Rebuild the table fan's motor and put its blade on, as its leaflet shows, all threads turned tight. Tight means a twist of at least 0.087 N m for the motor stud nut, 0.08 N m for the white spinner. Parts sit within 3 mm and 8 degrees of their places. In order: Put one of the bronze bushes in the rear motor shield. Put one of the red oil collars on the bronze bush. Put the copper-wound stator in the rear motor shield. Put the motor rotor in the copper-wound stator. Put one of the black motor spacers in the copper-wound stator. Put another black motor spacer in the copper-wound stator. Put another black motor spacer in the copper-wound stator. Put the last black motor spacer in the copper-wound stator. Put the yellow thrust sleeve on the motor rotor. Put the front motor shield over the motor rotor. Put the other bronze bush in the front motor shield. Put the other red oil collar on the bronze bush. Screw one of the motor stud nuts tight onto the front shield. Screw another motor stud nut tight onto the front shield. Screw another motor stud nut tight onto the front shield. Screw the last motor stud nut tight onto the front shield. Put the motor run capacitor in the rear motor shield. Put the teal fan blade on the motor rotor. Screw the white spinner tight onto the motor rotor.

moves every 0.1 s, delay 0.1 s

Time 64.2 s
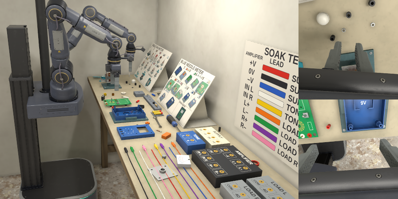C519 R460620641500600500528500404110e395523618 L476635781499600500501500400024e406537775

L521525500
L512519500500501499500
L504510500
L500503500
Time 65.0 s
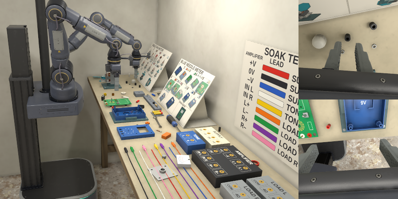C519 R459620641500600500528500404110e395523618 L484645781500600500502500400024e417547775

L499504501500481500500
L499505500500481500500
L499506500500482500500
L499506500500482500500
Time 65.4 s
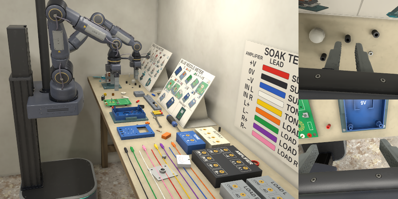C519 R459620641500600500528500404110e395523618 L484648781500600500530500404024e418547773

L499506500500481500500
L499506500500481500500
L499505500500482499500
L499505500500481499500
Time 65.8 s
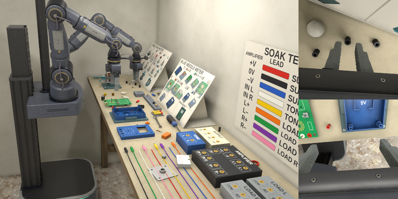C519 R460620641500600500528500404110e395523618 L484651781500600500556500417024e420548771

L498505500500482500500
L499506500500483500500
L499510500500488500500
L499513500500495500500
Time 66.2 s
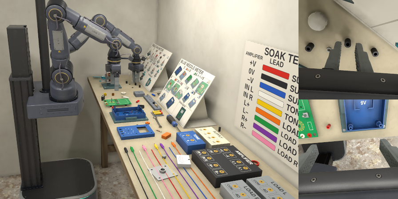C519 R459620641500600500528500404110e395523618 L484653781500600500575500434024e422548769

L498510501500498500500
hold
hold
L500499500500500500476
hold
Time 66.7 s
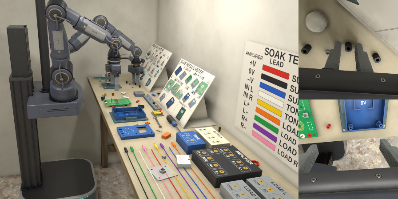C519 R459620641500600500528500404110e395523618 L484657781500600500577500437024e423550769

L499499500
hold
hold
hold
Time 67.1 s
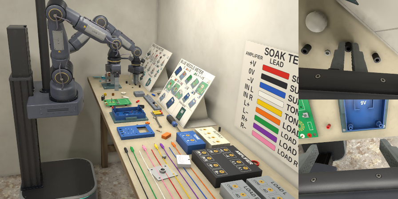C519 R459620641500600500528500404110e395523618 L484657781500600500577500437011e423550769

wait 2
L499481500
L498463499500501500500
L491453496500502500500
L483451492500503500500
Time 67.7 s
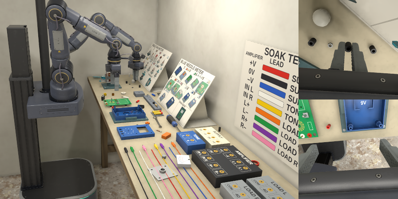C519 R459620641500600500528500404110e395523618 L483647781500600500577500436011e420546768

L473454488500505500500
L466461485500506501500
L463464483500506501500
L461464482500506500500
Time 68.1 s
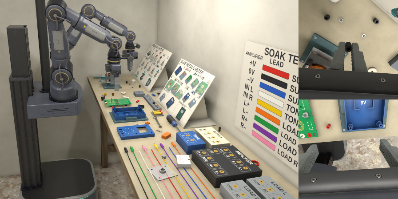C519 R459620641500600500528500404110e395523618 L472628775500600500572500430011e405534766

L461465481500506500500
L462471482500506501500
L468490485500505501500
L476510489500504501500
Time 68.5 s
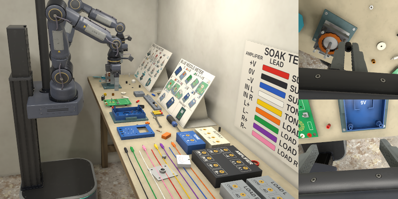C519 R459620641500600500528500404110e395523618 L456615767500600500565500424011e386524766

L486521494
L495522498
L499514500
L499505501
